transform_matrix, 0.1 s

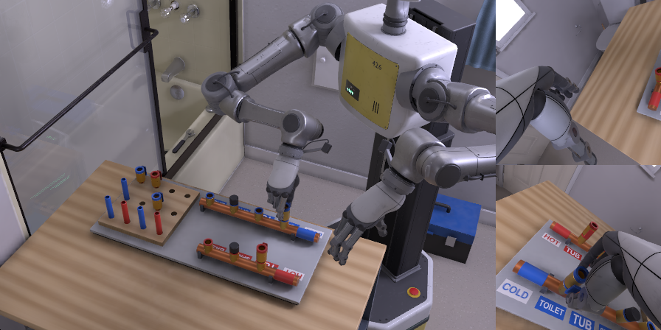R 485 137 103, 1 4 -100, 85 53 3, 23, tips 14 23 134, 16 77 134, 7 49 68, -11 47 60. L 525 457 304, 0 0 -100, -100 0 0, 104, tips 9 10 133, 25 -112 135, 6 -113 135, -11 -113 131. Base. Camera 1162 1071 1230, -39 -66 -64, -86 52 0
right matrix: -0.533 0.846 0.008 0.485 0.846 0.533 0.036 0.137 0.026 0.026 -0.999 0.103; gripper: 0.023; thumb: 0.014 0.023 0.134; index: 0.016 0.077 0.134; middle: 0.007 0.049 0.068; ring: -0.011 0.047 0.060
left matrix: 0.000 -1.000 -0.002 0.525 -1.000 0.000 -0.002 0.457 0.002 0.002 -1.000 0.304; gripper: 0.104; thumb: 0.009 0.010 0.133; index: 0.025 -0.112 0.135; middle: 0.006 -0.113 0.135; ring: -0.011 -0.113 0.131
base: 0.000 0.000 0.000

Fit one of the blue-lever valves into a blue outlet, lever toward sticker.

right matrix: -0.533 0.846 0.009 0.492 0.846 0.533 0.036 0.129 0.026 0.026 -0.999 0.114; gripper: 0.038; thumb: 0.012 0.013 0.134; index: 0.016 0.088 0.135; middle: 0.007 0.048 0.074; ring: -0.011 0.044 0.068
